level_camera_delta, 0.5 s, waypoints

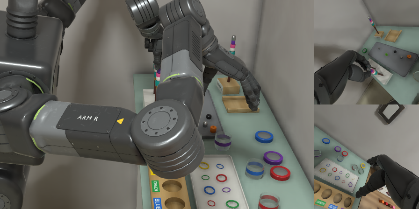R 165 529 986, 0 100 0, 100 0 7, 96, tips 15 -12 123, 21 106 124, 4 106 125, -13 107 122, -28 104 102. L 32 621 1364, -1 100 0, -37 -1 -93, 5, tips 15 -37 124, 24 -57 126, 6 -58 125, -10 -40 60, -21 -39 54. Base. Camera 1584, 2 48 88, 100 -4 0

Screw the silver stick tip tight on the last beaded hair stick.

R500500501500500500500 L499500502499617500495t502489497i498507497m500504498r500499497l500499498 B500500500
